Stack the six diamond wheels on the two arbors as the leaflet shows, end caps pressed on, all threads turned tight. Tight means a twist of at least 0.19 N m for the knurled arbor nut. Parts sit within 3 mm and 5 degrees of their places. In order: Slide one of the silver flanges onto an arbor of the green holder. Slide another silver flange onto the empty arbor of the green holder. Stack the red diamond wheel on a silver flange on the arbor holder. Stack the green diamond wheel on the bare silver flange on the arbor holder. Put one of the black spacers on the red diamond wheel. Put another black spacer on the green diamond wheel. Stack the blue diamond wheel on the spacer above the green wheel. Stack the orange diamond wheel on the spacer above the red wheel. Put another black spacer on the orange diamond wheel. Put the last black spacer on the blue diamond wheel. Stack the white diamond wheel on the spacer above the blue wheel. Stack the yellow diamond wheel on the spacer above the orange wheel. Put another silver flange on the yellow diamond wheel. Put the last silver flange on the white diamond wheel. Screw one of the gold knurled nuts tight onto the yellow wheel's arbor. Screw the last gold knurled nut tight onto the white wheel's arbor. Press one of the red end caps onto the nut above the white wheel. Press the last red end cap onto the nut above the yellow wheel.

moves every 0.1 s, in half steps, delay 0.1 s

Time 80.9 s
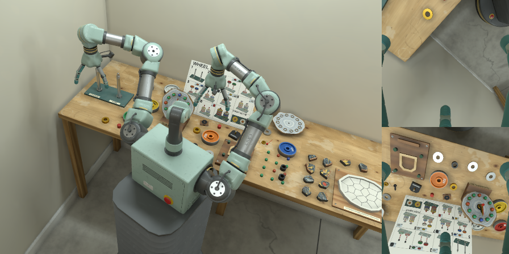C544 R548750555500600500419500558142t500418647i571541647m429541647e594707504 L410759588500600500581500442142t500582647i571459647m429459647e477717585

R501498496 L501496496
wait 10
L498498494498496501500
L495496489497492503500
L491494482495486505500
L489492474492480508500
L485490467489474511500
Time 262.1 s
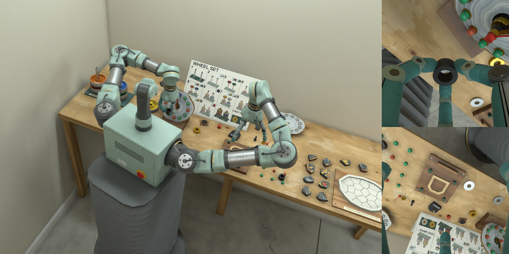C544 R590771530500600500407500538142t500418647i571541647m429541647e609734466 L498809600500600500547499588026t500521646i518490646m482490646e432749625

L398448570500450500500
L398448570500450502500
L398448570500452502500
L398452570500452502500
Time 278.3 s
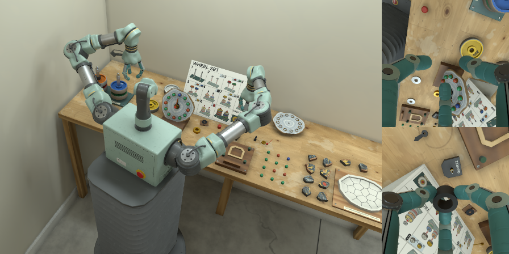C544 R599798601500600500402500480026t500479646i518511646m481510646e595740530 L450771618500600500453500588042t500529646i525485647m475485647e385739608

R447458548500488500500i489492494m513494494
R467472529500492500500
R482484514
R493492504
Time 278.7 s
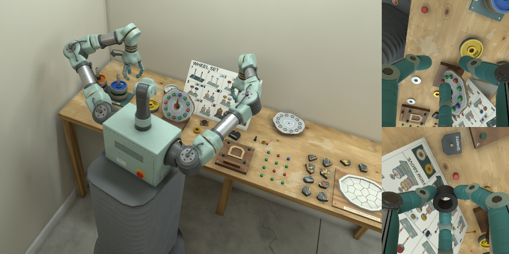C544 R589791611500600500404500472026t500479646i519510646m482511646e584736540 L450771618500600500453500588042t500529646i525485647m475485647e385739608

hold
hold
hold
hold
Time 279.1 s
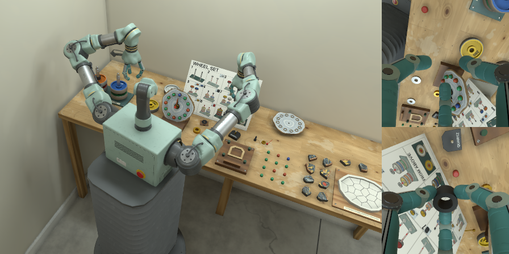C544 R589790612500600500404500472026t500479646i519510646m482511646e584736541 L450771618500600500453500588042t500529646i525485647m475485647e386738608

hold
R501498494
R503498493
hold
R503498493
hold
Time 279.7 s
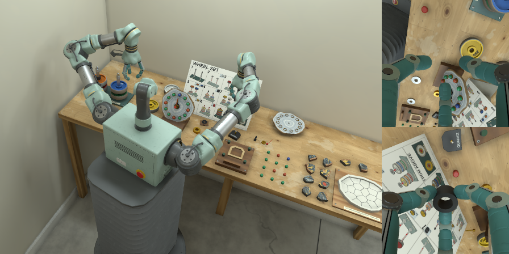C544 R589790612500600500404500472026t500479646i519510646m482511646e584736541 L450771618500600500453500588042t500529646i525485647m475485647e385739608

hold
hold
B500500502
B500500508
B500500518
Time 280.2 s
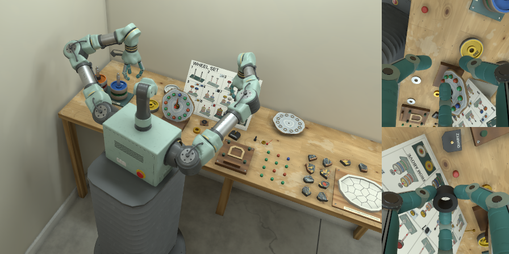C544 R589790612500600500404500472026t500479646i519510646m482511646e584736540 L450771618500600500452500588042t500529646i525485647m475485647e385739608

B500500528
R497498496 B500500538
B500500546
B500501554
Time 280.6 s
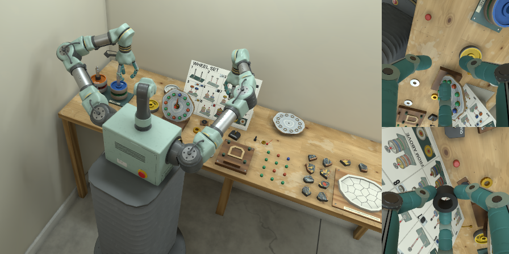C544 R580790620500600500407500464026t500479646i519510646m482511646e581736549 L441771615500600500446500584042t500529646i525485647m475485647e377739601

B500501562
B500500569
B501500574
B501501577
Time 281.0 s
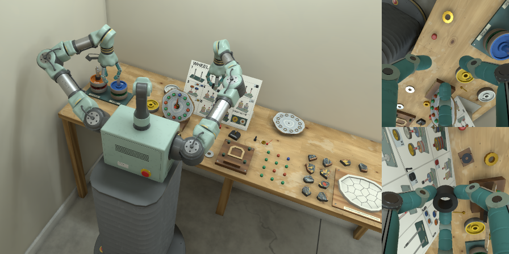C544 R556790637500600500415500448026t500479646i519510646m482511646e570736567 L420771608500600500432500573042t500529646i525485647m475485647e360739582

B500501580
B500500582
Ri488493494m512493494 B500500582
B500501581
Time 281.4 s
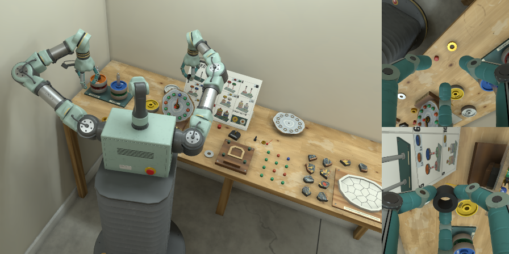C544 R521790653500600500429500429026t500479646i519510646m482511646e550736588 L395771593500600500416500555042t500529646i525485647m475485647e343739553

B500501578
B500500575
B500500570
B500501564
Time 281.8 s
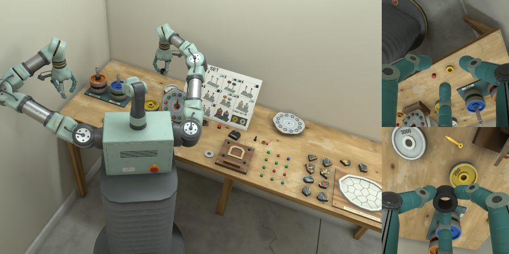C544 R483790660500600500447500415026t500479646i519510646m481510646e527736604 L375771572500600500406500534042t500529646i525485647m475485647e334739522

B501501557
B501500549
B500500541
B500500532
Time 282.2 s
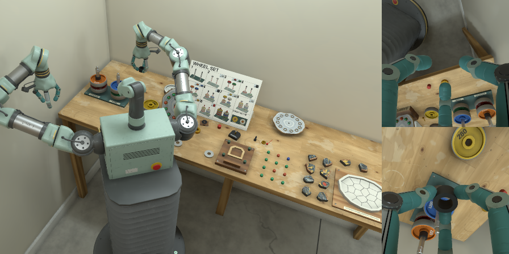C544 R455790659500600500463500407026t500479646i519510646m481510646e508736612 L364771554500600500401500517042t500529646i525485647m475485647e332739497

B500500522
B500500511
B502502508
B509506518
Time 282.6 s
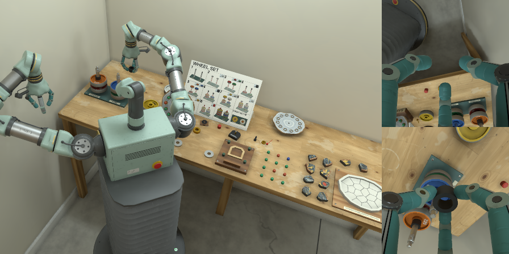C544 R443790658500600500470500405026t500479646i519510646m481510646e500736614 L360771546500600500401500510042t500529646i525485647m475485647e332739487

B516510533
B518512540
B515510533
B508505516
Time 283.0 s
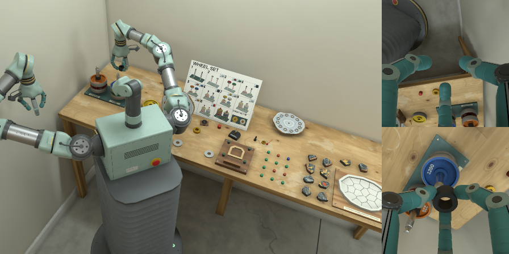C544 R426791659499600500478500403026t500479646i519510646m481510646e484736619 L352771540500600500400500502042t500529646i525485647m475485647e328739480

hold
hold
hold
R500500497500498500500
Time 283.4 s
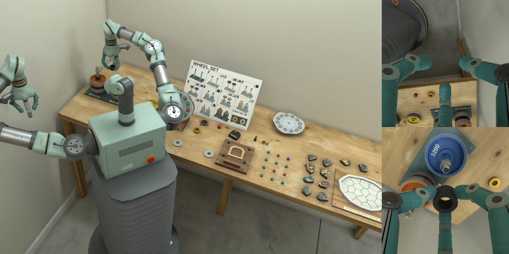C544 R419790658500600500480500402026t500479646i519510646m481510646e481736621 L348771538500600500400500499042t500529646i525485647m475485647e327738477

R489504499
hold
hold
hold
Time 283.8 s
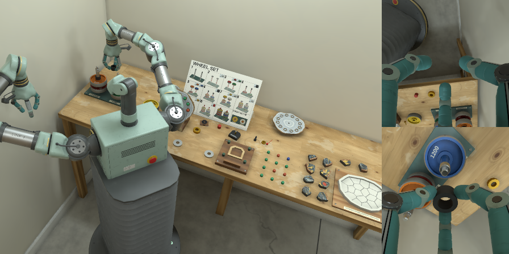C544 R418791658500600500481500402026t500479646i519510646m481510646e479736621 L348771538501600500400500499042t500529646i525485647m475485647e327739477

hold
hold
hold
hold
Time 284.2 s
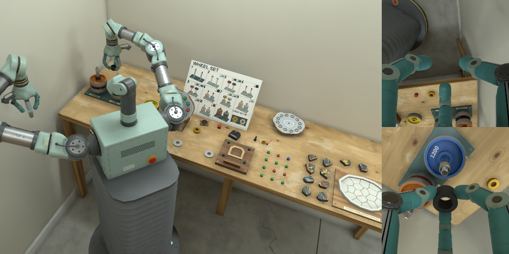C544 R419790658500600500481500402026t500479646i519510646m481510646e480736621 L349771538500600500400500499042t500529646i525485647m475485647e327738477

R515512503
R528526508
R535538510
R530544509
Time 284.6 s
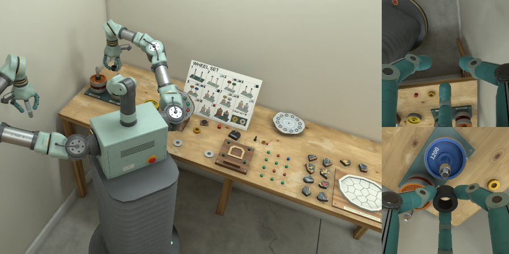C544 R420792659500600500481500402026t500479646i519510646m481510646e481737622 L348771538500600500400500499042t500529646i525485647m475485647e327739477

R522542505
R511540501
R504534499
R503526497
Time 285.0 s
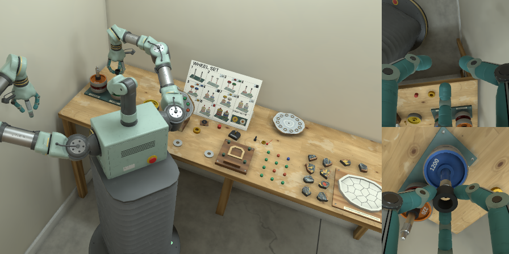C544 R424799660500600500481500402026t500479646i519510646m481510646e485741624 L349771538500600500400500499042t500529646i525485647m475485647e327739477

R503516497
hold
hold
hold
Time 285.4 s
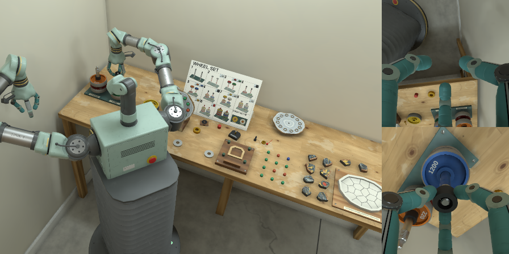C544 R424803660500600500481500402026t500479646i518510646m481510646e486743625 L348771538500600500400500499042t500529646i525485647m475485647e327739477

hold
R503512497
R503528497
R503550497
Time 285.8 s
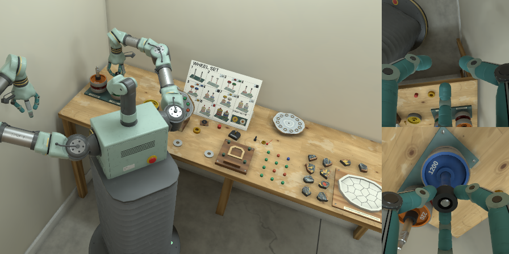C544 R424804660500600500481500402026t500479646i518510646m481510646e486743625 L348771538500600500400500499042t500529646i525485647m475485647e327739477

R504562499
R504566499
R502562499
R503548497i489493495
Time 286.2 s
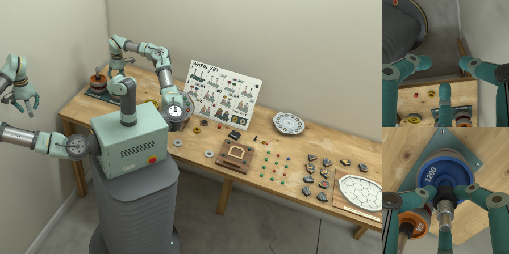C544 R424814660500600500481500402026t500479646i518510646m481510646e486748626 L348771538500600500400500499042t500529646i525485647m475485647e327739477

R503534497t500507497i492495496m510495495
Rt500503499i497498499m503498499
Rt500499500i501500500m499500500
Rt500498500i502501500m498501500
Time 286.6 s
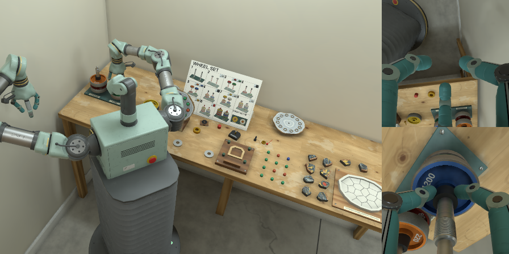C544 R424820660500600500481500402028t500478646i519511646m481510646e487752627 L348771538500600500400500499042t500529646i525485647m475485647e327739477

Rt500497500i502501500m497502500
Rt500496500i503502500m497502500
Rm497502500
Rt500497500i503502500m497502500
hold
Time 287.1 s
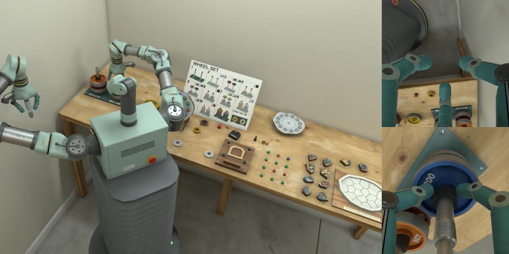C544 R424820660500600500481500402036t500474646i522512646m477512646e487753627 L348771538500600500400500499042t500529646i525485647m475485647e327739477

hold
Rt500499500i501501500m499501500
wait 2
R503478497
R503456497
R504422499
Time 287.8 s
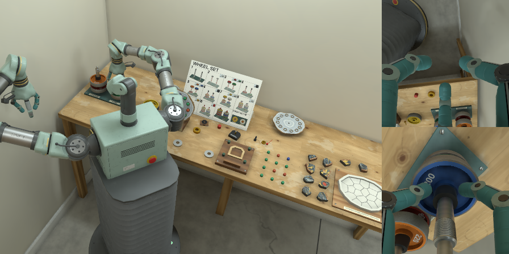C544 R424819660500600500481500402041t500471646i525514646m475514646e487752627 L348771538500600500400500499042t500529646i525485647m475485647e327739477

R504398499t500495500i505503500m496503500
R504384499t500486500i512507500m489507500
R504382499500498500500t500479500i518511500m482511500
R519400505500496500500t500475500i522513500m477513500
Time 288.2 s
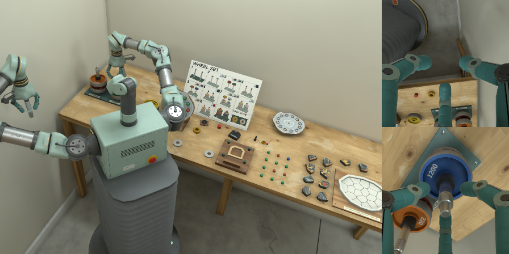C544 R424805660500600500481500402050t500466646i529516646m472517646e486744625 L348771538500600500400500499042t500529646i525485647m475485647e327739477

R540422511500492500500t500476500i522513500m478513500
R572456521500486500500
R598484531500482500500
R619514537500480500500
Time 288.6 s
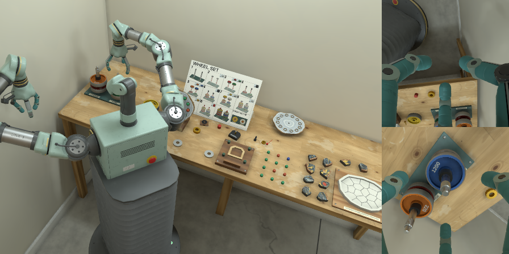C544 R428792662500600500485500401107t500438647i553531647m447531647e489736623 L348771538500600500400500499042t500529646i525485647m475485647e327739477

R625532539500478500500
R627544541500476500500m499500500
R625552539500476500500
R623556539500476500500
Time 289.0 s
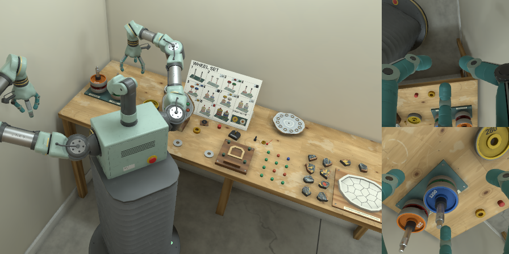C544 R450796669499600500499500400113t500435646i556532647m444533647e509739626 L349771538500600500400500499042t500529646i525485647m475485647e327739477

R623558539500478500500
R623560539499478498500
R623560539500478500500
R620562539500476500500
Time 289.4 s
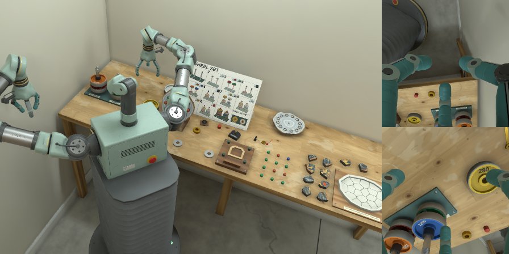C544 R467805675499600500510500401113t500435646i556532647m444532647e519743627 L348771538500600500400500499042t500529646i525485647m475485647e327739477

R619566537502476499500
R612574535502478499500
R605580533502478499500
R590586527500482500500
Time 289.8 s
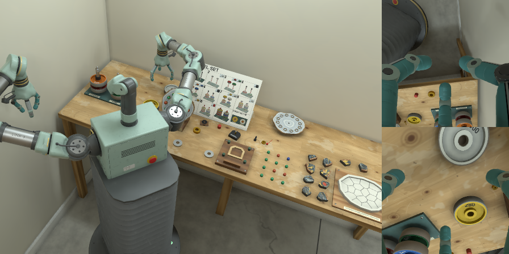C544 R486816682500600500523500403113t500435646i556532647m444532647e530750626 L349771538500600500400500499042t500529646i525485647m475485647e327739477

R572588521500484500500
R547576513500488500500
R528560506
R511538501
